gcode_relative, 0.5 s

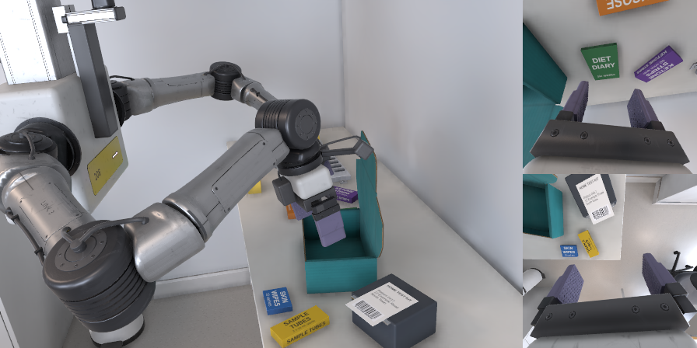R 540 -321 294, 21 3 -98, 33 -94 4, 94. L 604 247 121, 36 -1 -93, 29 95 10, 63. Base. Camera 494 -984 657, -5 92 -38, 100 1 -10

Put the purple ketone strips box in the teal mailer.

T2 G91 G1 X26.5 Y105.1 Z-19.3 A-5.9 B-3.4 C-17.8 S74.1
